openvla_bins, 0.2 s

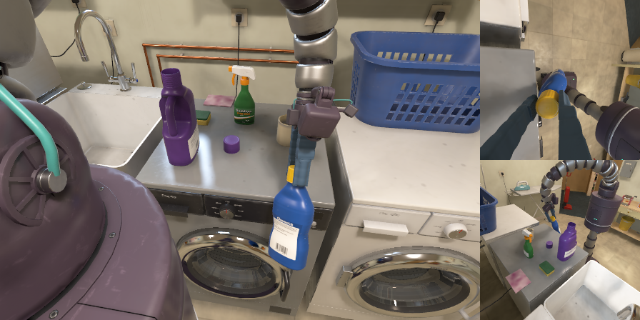R 146 50 626, -7 97 25, 4 25 -97, 48. Camera 1397, -1 -77 -64

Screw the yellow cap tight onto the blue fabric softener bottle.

129 125 134 119 131 130 85
